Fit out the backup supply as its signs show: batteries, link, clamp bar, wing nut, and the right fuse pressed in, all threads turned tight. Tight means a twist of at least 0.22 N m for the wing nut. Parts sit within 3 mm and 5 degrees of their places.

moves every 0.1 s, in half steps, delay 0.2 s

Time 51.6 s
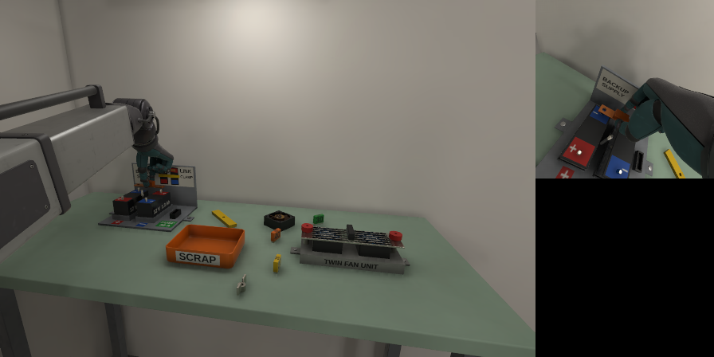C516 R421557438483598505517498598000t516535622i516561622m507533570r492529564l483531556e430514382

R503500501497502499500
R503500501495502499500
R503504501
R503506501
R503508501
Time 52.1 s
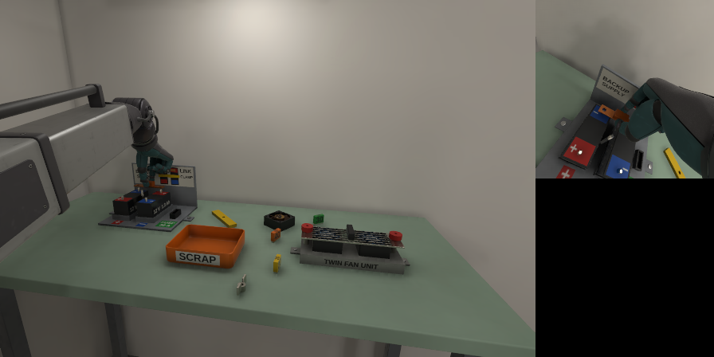C516 R421557438483599503518500598000t516535622i516561622m507533570r492529564l483531556e429513383

R503508501
R503508501
R503508498
R503508498
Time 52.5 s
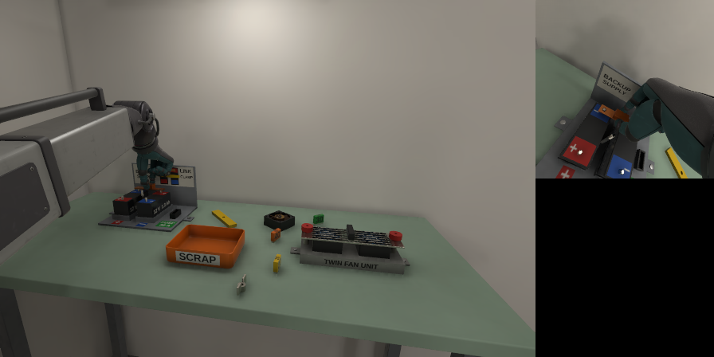C516 R421559438483599503518500598000t516535622i516561622m507533570r492529564l483531556e429515384

R503508501
R501508502
R502508499
R502506499
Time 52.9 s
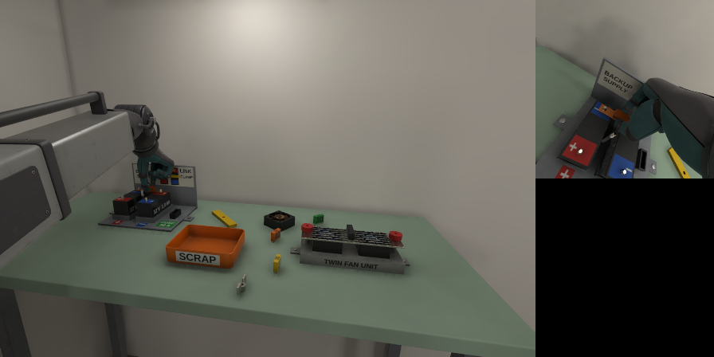C516 R421561438483599503518500598000t516535621i516562622m507533570r492529564l483531556e429516383

R503500501
hold
hold
hold
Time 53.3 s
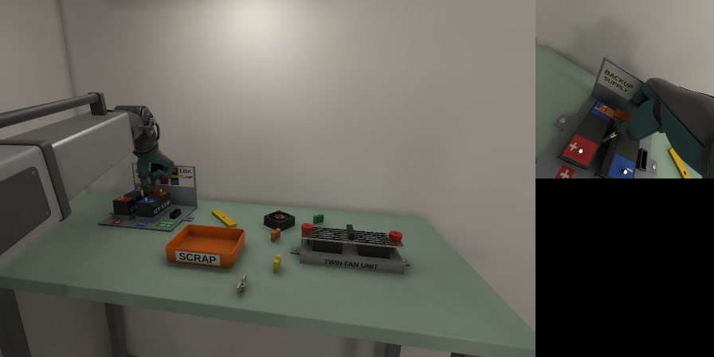C516 R421561438483599503518500598000t516536621i516562622m507533570r492529564l483531556e429517383

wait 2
Rt502508498i501491498
R502500499t501503499i500496499
Rt500499500i500501500r500500499
Rr500500501
Rt500499500r499500500
Rt500499500i500501500r500500499
Rt500497500i500502501r500500499
Rt500496500i500504501
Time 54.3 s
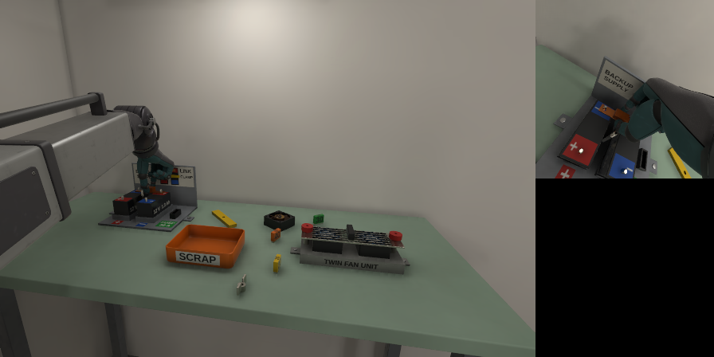C516 R421561438483599503518500598000t516534622i516564622m507533570r492529565l483531557e429517383

Rt500496500m500500502r500500501l500500501
Rt499496500i499501500m500500506r499501507l499500506
Rm500501505l499500505
Rt499496501r499501506
R503498501m500501503l500500504
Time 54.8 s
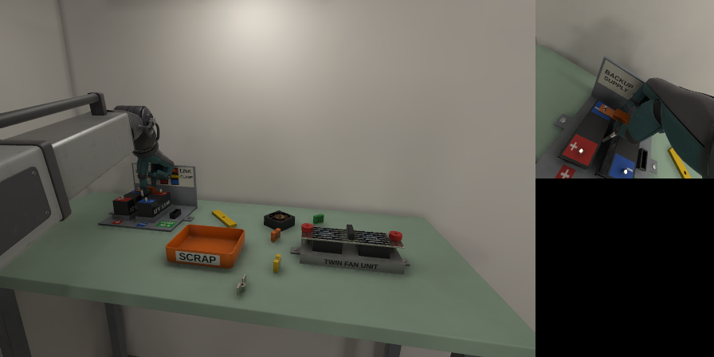C516 R421561438483599503518500598004t516531621i516567623m507533572r492529567l483531558e429517383

R502490499t500496501m499501503r500500501
R502480499t500496500m499501505
R502472499
R501472495t500500499m500501505r500500502l500501502
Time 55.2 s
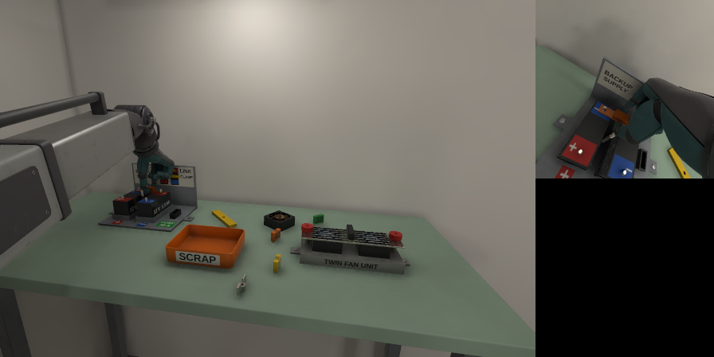C516 R421561438483599503518500598007t515528622i515567623m507534577r491530573l482531564e429516383

R500482484t500501500i500501500m500501505r500501503
R498494473m500501505r500501503l500501502
R497502467m500501504r500501503l500501502
R496506470l500501505
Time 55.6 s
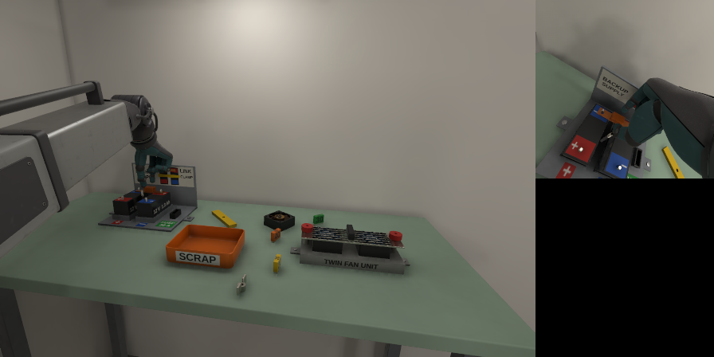C516 R420556436483599503518500598010t515527621i515567623m506535582r492530574l482531565e429512382

R499506478m500501502
R501504486
R502502492
hold
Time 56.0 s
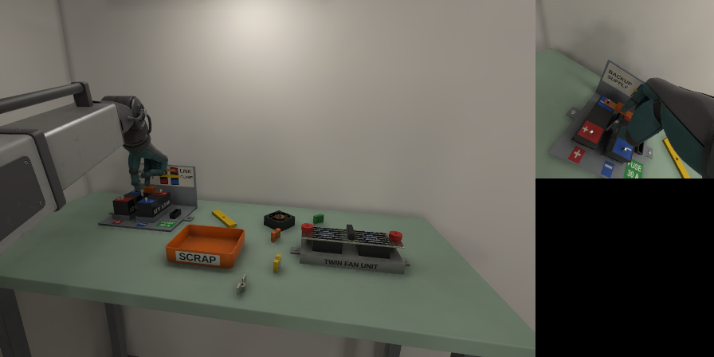C516 R419557430483599503518500598010t515527622i515568623m506536586r492531578l482532569e428513376

hold
hold
Ri500501500
Rt499493502i499510501
Rt499480502i499522499
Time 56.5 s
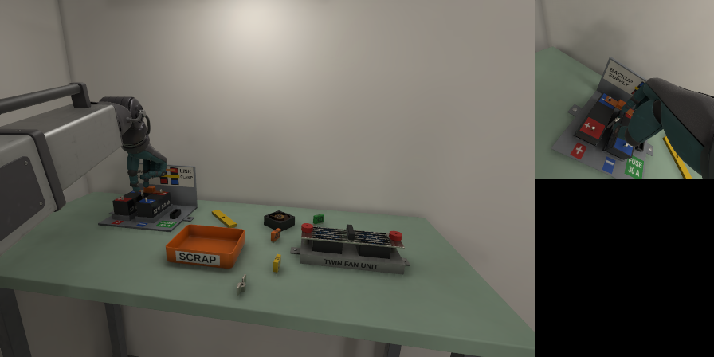C516 R419557429483599503518500598010t515527622i515568623m506536587r492531578l482532570e428513375

Rt500470501i500530497
Rt501471499i501526495
Rt501480498
hold
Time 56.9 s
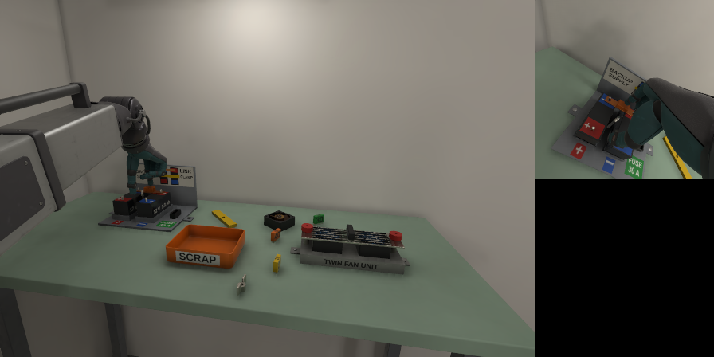C516 R419557429483599503518500598045t515505624i515592622m506536587r492531578l482532570e428513375

Rt500496499
hold
R509500499500502500500t500502500i500497501
R521500497500504500500t500506500i500494502
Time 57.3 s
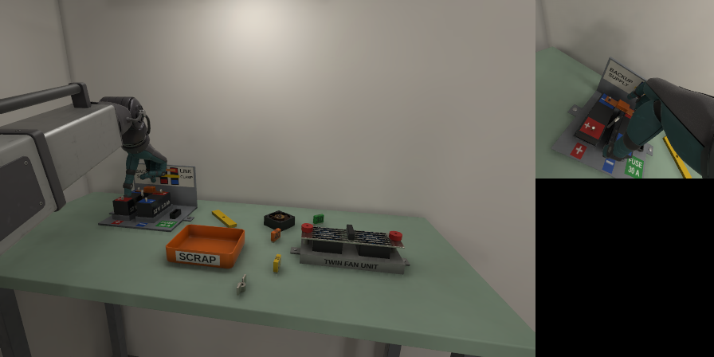C516 R419557429483599503518500598064t515491622i516603619m506536587r492531578l482532570e428513375

R538500494505510497500t500510500i500491503
R557500490514516492500t500511500i500490502
R565502485524522486500t500510498i500489496
R572504484535530484500t500511491i500490492
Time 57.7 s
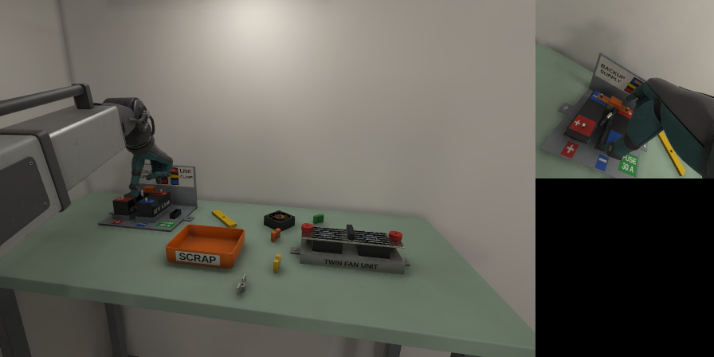C516 R425557428485599507524496597054t515498622i516596621m506536587r492531578l482532570e430514373

R578504483534534487500t500511487i500490486
R591504482524540493500t500509487i501491487
R601506483511544503500t501509491i501490491
R607508484500546507500t501509494i501494496
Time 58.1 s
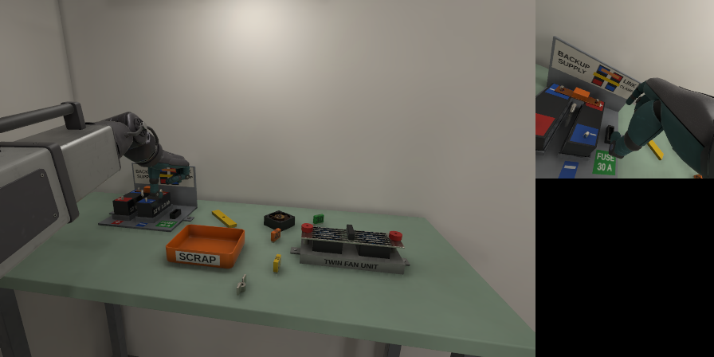C516 R442557425499595530543473586033t516512612i515582611m506536587r492531578l482532570e434521361

R600508488484544509500t501505497
R587508494469536511500t500504498i500497500
R575510498462528510500t500501500i500497499
R572514497463526508500t500504499i501494498m500499497r500499497l501499498
